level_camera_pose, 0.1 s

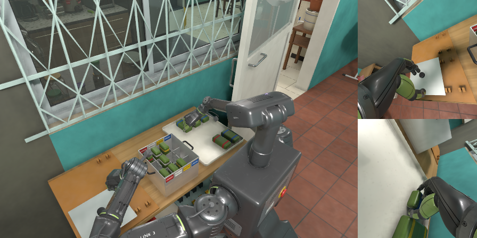R 55 1060 1236, -26 92 31, -76 0 -65, 38, tips 15 10 124, 15 83 126, 6 43 74, -10 40 66, -21 39 60. L -239 871 639, -1 100 1, 88 1 -47, 50, tips 15 -14 124, 24 -79 125, 7 -79 125, -10 -40 66, -22 -39 60. Base. Camera 1089, 0 62 78, 100 1 0
R514765559474592531424500435038t500500500i500500500m500500500r500500500l500500500 L440718410499600501588501453050t500500500i500500500m500500500r500500500l500500500 B500500500

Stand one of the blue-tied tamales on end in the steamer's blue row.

R514766559474592531424501435038 L440718410499600501588502453050l501500499
